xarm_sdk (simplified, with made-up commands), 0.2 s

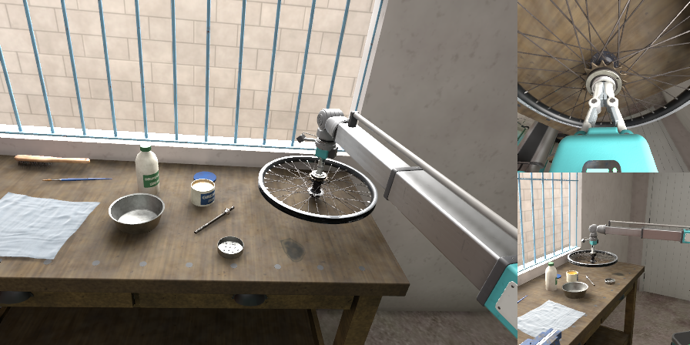R 944 -499 108, 0 1 -100, 26 -96 -1, 0. Camera 360 443 695, 59 -64 -49, -69 -71 9
arm.set_servo_cartesian([944.2, -498.7, 108.3, -179.3, -0.3, 15.2])
arm.set_gripper_position(0)

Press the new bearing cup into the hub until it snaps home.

arm.set_servo_cartesian([944.6, -498.5, 103.9, -179.3, -0.3, 15.2])
